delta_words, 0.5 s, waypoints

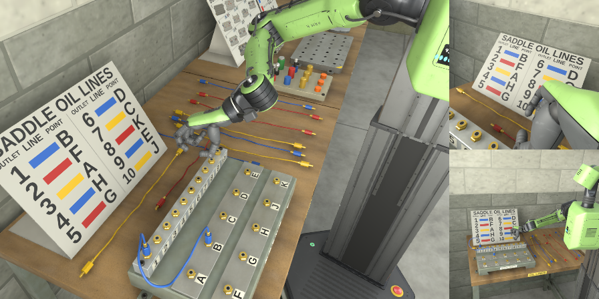R -64 570 637, -27 92 -29, -95 -20 24, 14, tips 17 26 106, 17 68 108, 6 43 74, -10 40 66. Base. Camera 706, 2 65 76, 100 -3 0

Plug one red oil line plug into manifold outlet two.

R near 1 tipaway 0 open 1t500500500i500501500m500500500r500500500 B500500467
